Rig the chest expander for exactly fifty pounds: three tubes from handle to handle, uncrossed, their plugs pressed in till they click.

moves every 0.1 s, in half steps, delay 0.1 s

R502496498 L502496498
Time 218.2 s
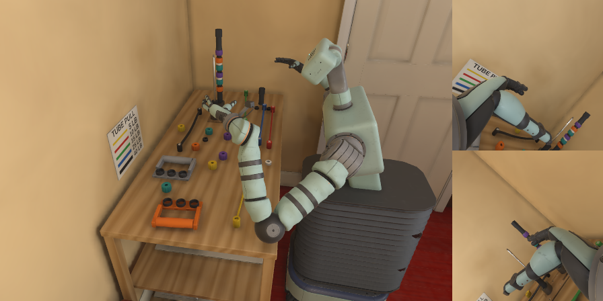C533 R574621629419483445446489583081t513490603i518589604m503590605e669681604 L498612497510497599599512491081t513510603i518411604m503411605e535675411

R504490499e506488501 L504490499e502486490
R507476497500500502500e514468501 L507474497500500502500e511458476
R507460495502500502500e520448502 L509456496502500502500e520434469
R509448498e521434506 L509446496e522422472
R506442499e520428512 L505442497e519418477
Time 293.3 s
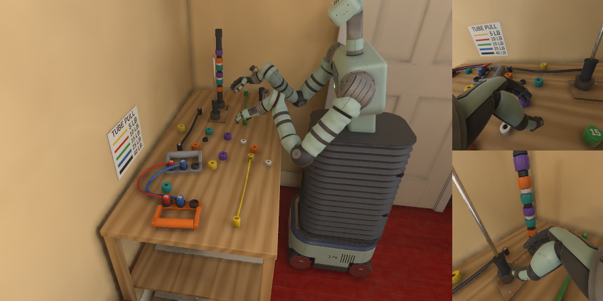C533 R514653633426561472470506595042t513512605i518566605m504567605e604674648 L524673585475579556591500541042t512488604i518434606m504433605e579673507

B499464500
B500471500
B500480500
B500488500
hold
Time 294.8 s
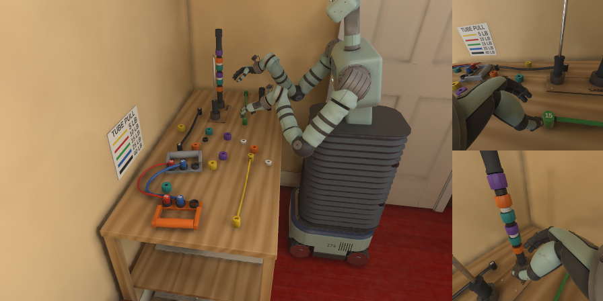C533 R517645645426561472469506595042t513512605i518566605m504567605e602672658 L530676601476579557592501539042t512488604i518434606m504433605e583674521

L500506508
L502500502
hold
hold
L499502506
L495512513
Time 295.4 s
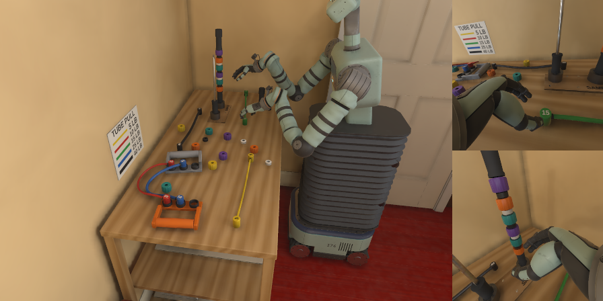C533 R517645645426561472469506595042t513512605i518566605m504567605e602672657 L530678602476579557593500538042t512488604i518434606m504433605e583674521

L494520519
L493526523e488494508
L494528521e489492506
L495526515
L498518510
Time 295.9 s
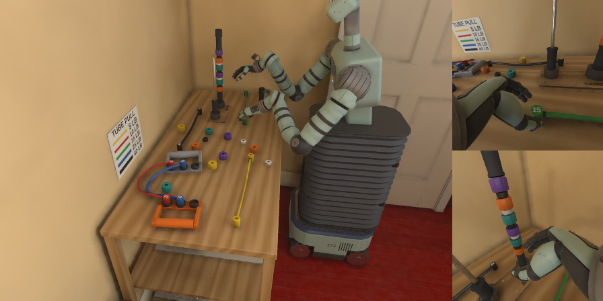C533 R516645645426561472469506595042t513512605i518566605m504567605e602672657 L527685607476579557592500538042t512488604i518434606m504433605e582673524

L499510504
hold
hold
hold
Lt500495500i500505500m500505500
hold
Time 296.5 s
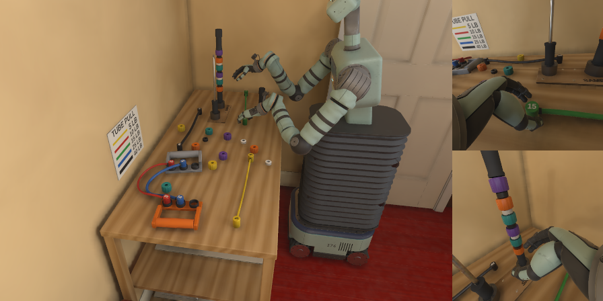C533 R517645645426561472469506595042t513512605i518566605m504567605e602672657 L527688608476579557593500538040t512487604i518434606m504434605e582673524

L502498500i500506500m500505500
Lt500496500i500506500m500505500
Lt500496500i500506500m500505500
Lt500496500i500506500m500505500
Lt500496500i500506500m500505500
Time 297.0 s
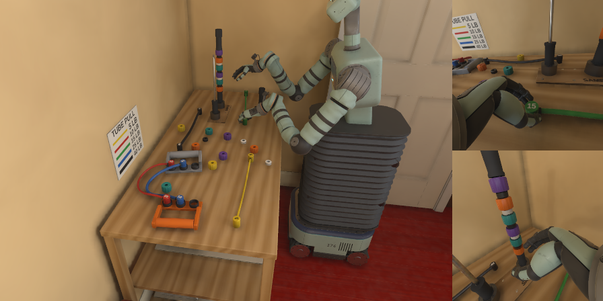C533 R517645645426561472469506595042t513512605i518566605m504567605e602672657 L527688609476579557593500538025t512481605i518444606m504442605e582673524

Lt500496500i500506500m500505500
Lt500498500i500506500m500505500
Lt501500500i500501500m500506500
Lt501494498i500505498m500501499
Lt501485496i499509496m500502498
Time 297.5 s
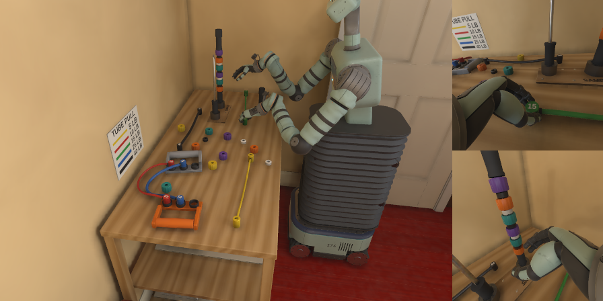C533 R517645645426561472469506595042t513512605i518566605m504567605e602672657 L527688608476579557593500538021t513481605i518448606m504447606e582673524

Lt502477493i499513495m500504497
Lt502478493i499513495m500506497
hold
Li499514495
hold
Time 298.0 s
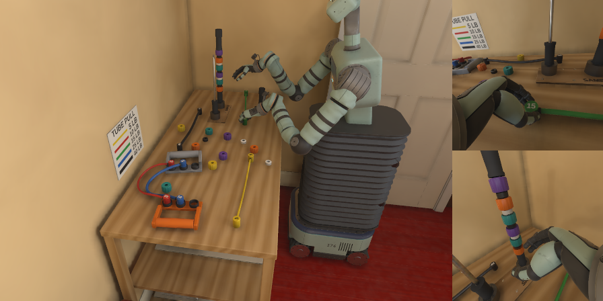C533 R517645645426561472469506595042t513512605i518566605m504567605e602672657 L527688609476579557593500538018t512478604i518448605m503447605e582673524

hold
L501488496
L501480494
L502468490
L502454482e493496494
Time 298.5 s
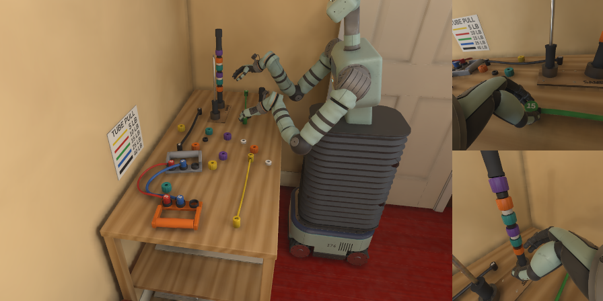C533 R517645645426561472469506595042t513512605i518566605m504567605e602672657 L527684607476579557593500538018t512478604i517448605m503447605e582673524

L500444471e490494488
L498442459e493494482
L497452444e498496467
L498466430e504494450
L497480424e511492437
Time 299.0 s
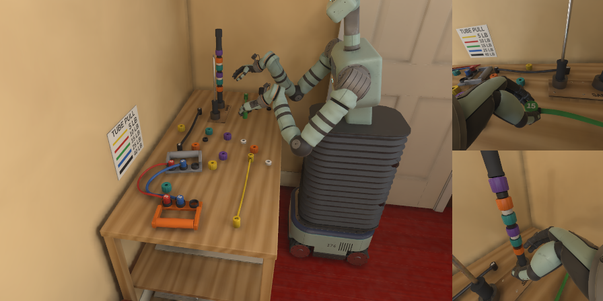C533 R517645645426561472469506595042t513512605i518566605m504567605e602672657 L526671594477579557593500538018t512478604i517448605m503446605e581672516

R504498499 L497488422e514490431
R511504498500498498500e505502507 L495494422e517488428
R517510495501496496500e510506510 L495496422e519484426
R520512492504488493500e509502518 L497496422e523478427
R519512487507478487500e506500520 L497496422e527474428
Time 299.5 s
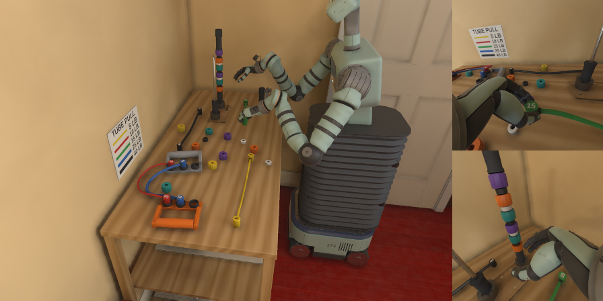C533 R519647644429564469465506593042t513512605i518566605m504567605e604673659 L525670572476579557593500538018t512478604i517448605m503446605e587668495

R518518483507474485500e507500518 L495496422e531470429
R519526475509470486500 L495498422e532468431
R522540470511468488500 L497498422t501480494
R525552468510468492500 L497498422
R532564472509470494500 L497496424
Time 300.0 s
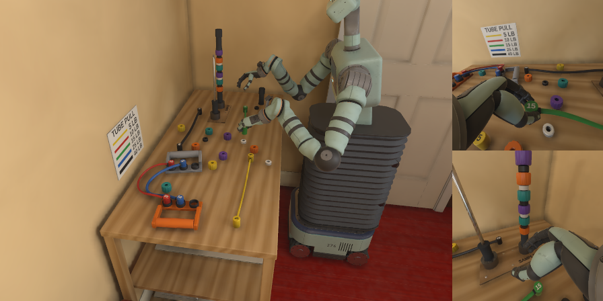C533 R525658636448575459441503580042t513512605i518566605m504567605e609674666 L523670550476579557593500538018t512478604i517448605m503446605e597659476

R538574475509472494500e554508548 L496496428
R537570481507478497500e550506545 L496496438
R529560487504484499500e544504533 L498498451
R518544491e529504518 L499498465
R507526493500498500500 L500496480
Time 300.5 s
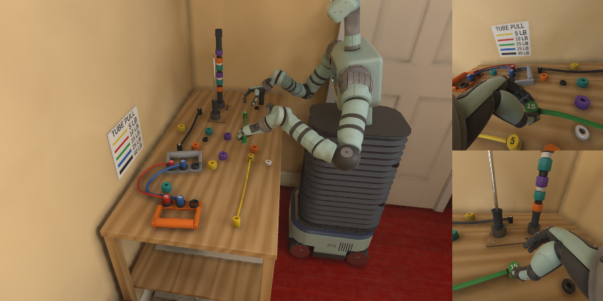C533 R533676631458579455427500569042t513512605i518566605m504567605e622676675 L522670534476579557593500538018t511478604i517448605m503446605e606650465

R503512496 L502498490
R502500500
hold
hold
hold
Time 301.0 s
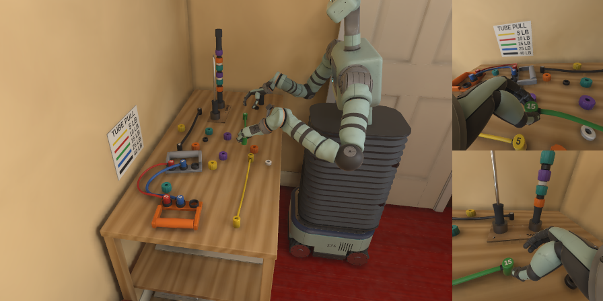C533 R534678631458579455427500569042t513512605i518566605m504567605e623677675 L522670533476579557592500538018t511478604i517448605m503446605e607649465

hold
hold
R500496502
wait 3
R497504493
R493512486 Lt503479493m500506498
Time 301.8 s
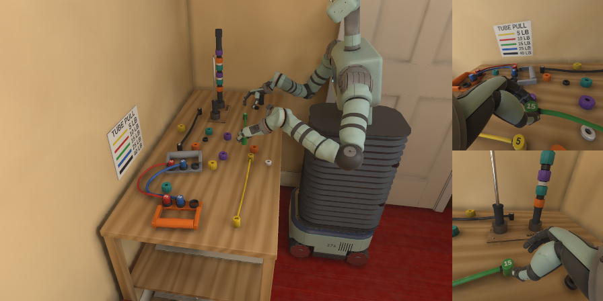C533 R533678630458579455427500569042t513512605i518566605m504567605e622677675 L522670533476579557592500538018t511478604i517448605m503446605e606649465

R487520481
R484526478
R486528481
R489526485
R494520491
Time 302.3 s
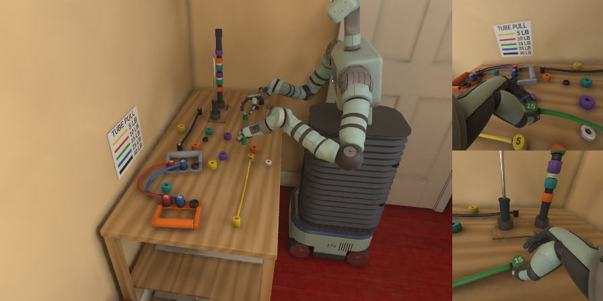C533 R529685625458579455427500569042t513512605i518566605m504567605e620677671 L522670532476579557592500538018t511478604i517448605m503446605e606649465

R499512496
R500504498
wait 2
Rt500503500i500497500m500498500
Rt500505500i500495500m500495500
Ri500495500
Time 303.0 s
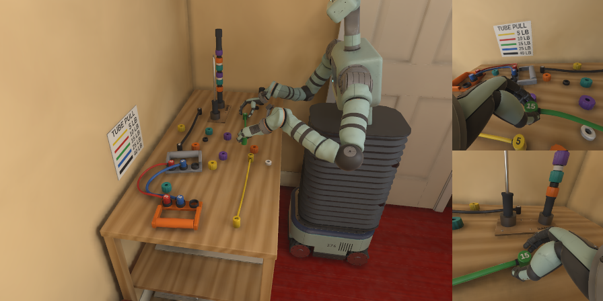C533 R528688624458579455427500569040t513513605i518565605m504566605e620678671 L522670532476579557592500538018t511478604i517448605m503446605e606649465

Rt500505500i500494500m500495500
Rt500504500i500494500m500496500
Rt500504500i500494500m500496500
Rt500504500i500494500m500496500
Rt500505500i500494500m500496500
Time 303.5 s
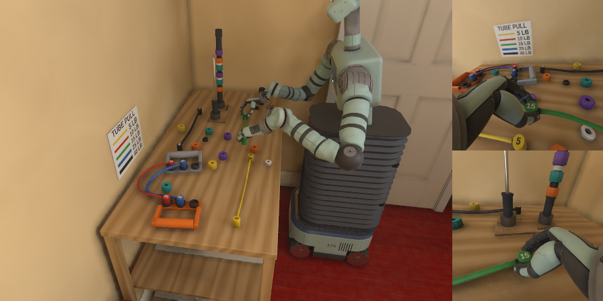C533 R528688624458579455427500569026t513519605i518556606m504559605e620678671 L522670533476579557592500538018t511478604i517448605m503446605e606649465

Rt500505500i500494500m500496500
Rt499500500i500499500m500496501
Rm500496500
Rt500506499i499495499m500500499
Rt501515496i499490497m500498498
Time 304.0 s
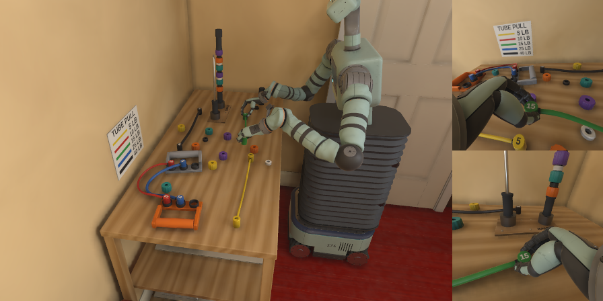C533 R528688624458579455427500569021t513520605i518553606m504555606e620678671 L522670533476579557592500538018t511478604i517448605m503446605e606649465

Rt502519495i499488496m500497498
Rt501517495i499488496
Rm500496499
Rt501517495
hold
Rt502518495i500487496m500495499
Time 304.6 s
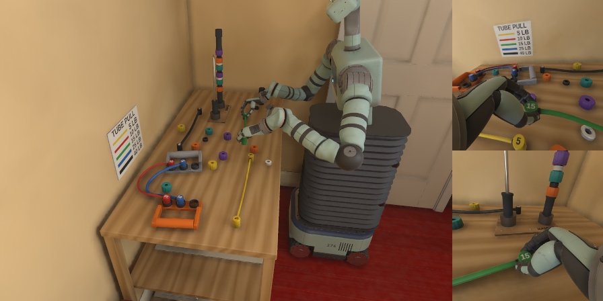C533 R528688624458579455427500569018t513523605i517552606m504555605e620678671 L522670532476579557592500538018t511478604i517448605m503446605e606649465

R502494502t502519494i500487495
R502484502
R502470500t502520494i498486495m500494498e487494504 L500494502t504480494
R498448498502496502500 L495488505500502500500
R493428496501492504500t502521493 L488480510500506502500
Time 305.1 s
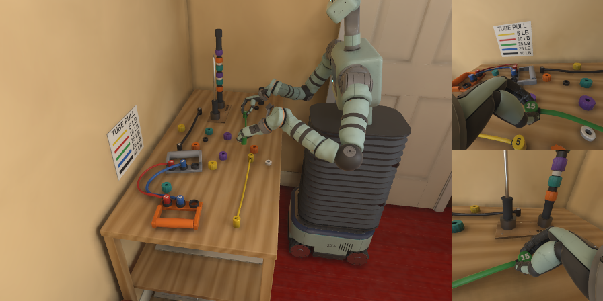C533 R528681624458579455426499568018t512522605i517551606m503554605e618677671 L521669533477579557593500537018t512478604i517448605m503446605e605649465

R482430496501484506500t502522493 L481472514499514506500
R475440495503474507500t502523492i500484494m500494498 L478466518498522510500
R471452492504470509500e458460536 L478466518498526512500
R469460492504470509500 L478468516500526512500
R469462492502474509500 L479470514500522510500
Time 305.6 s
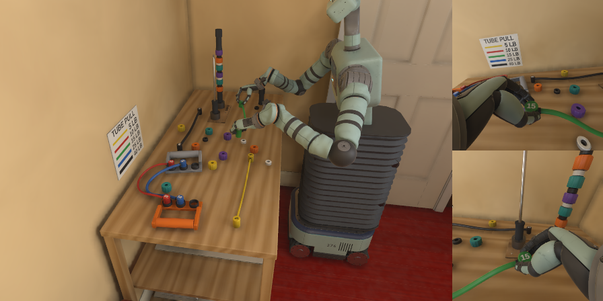C533 R520667621464578448413492549017t512523605i519550606m503554605e607668677 L515662537482578560598509518018t513478604i517448605m503447605e599643464

R471464492500480508500 L481470513498518508500
R479470494501488504500 L487476512499510504500
R489478496502494502500 L492482509
R496486499 L497488505
L502494502
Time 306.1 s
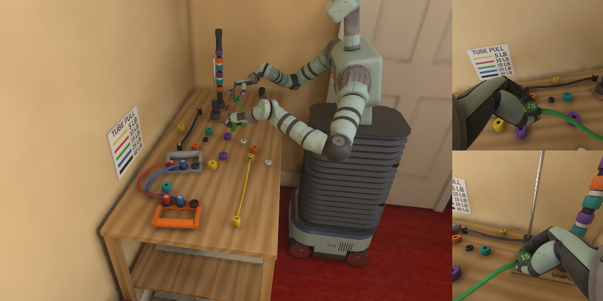C533 R515660619467577446409488539017t512523605i519550606m503554605e601663679 L511657540484578561599512510018t513478604i517448605m503447605e594640465

hold
hold
Lt502479493m501505498
B500505500
B500513500
R501496496 B500522500
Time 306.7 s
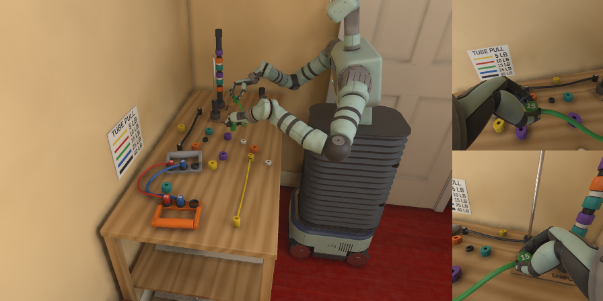C533 R515660618467577445409488539017t512523605i519550606m503554605e601663676 L511657538484578561599512510018t512478604i517448605m504446605e594640462

B500530500
B500538500
B500546500
B501553500
B501558499
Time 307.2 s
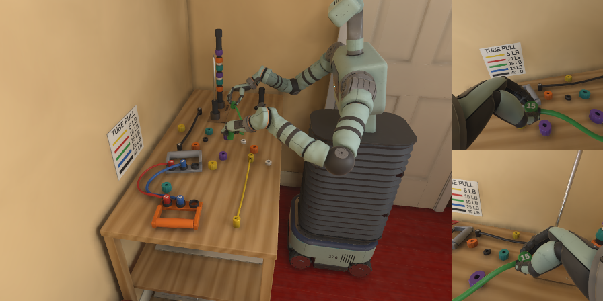C533 R511660595467577445409488539017t512523605i519550606m503554605e597663654 L507657515484578561599512510018t512478604i517448605m504446605e590640440

B500562499
B500565500
B500567500
B500567500
B500567500
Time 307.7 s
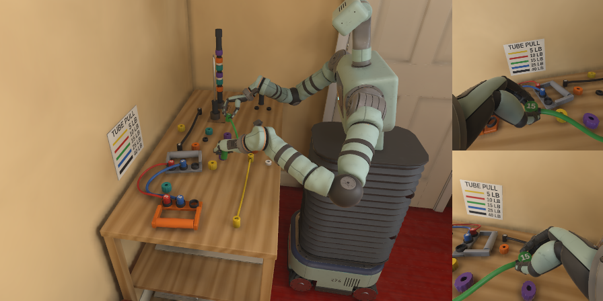C533 R504660559466577446409488539017t512522605i519550606m503554605e591663618 L500657479484577561599512510018t512478604i517448605m504446605e583640404

B501565500
B501563500
B500559500
B500553500
B500547500
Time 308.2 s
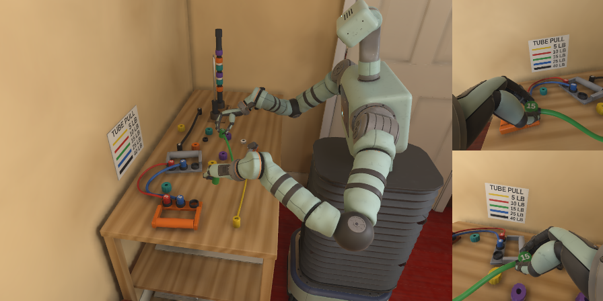C533 R498660525467577446409488539017t512522605i519550606m503554605e584663585 L493657445484577561599512510018t512478604i517448605m504446605e577640371

R503498505498500500500 B500540500
R503498505 B500532500
B500524500
B500515500
B500506500
